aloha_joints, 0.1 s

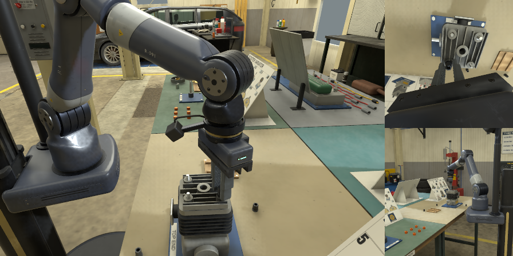R joints 50 38 70 0 71 -58, 391 -391 190, 0 0 -100, -14 99 0, 20. Torso joints 540. Base. Camera 243 -713 505, 25 86 -46, 96 -29 -3
[0.868, 0.670, 1.226, -0.002, 1.244, -1.006, 0.19, 0.540, 0.000, 0.000, 0.000]

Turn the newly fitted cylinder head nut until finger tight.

[0.868, 0.671, 1.223, -0.002, 1.246, -1.503, 0.19, 0.540, 0.000, 0.000, 0.000]
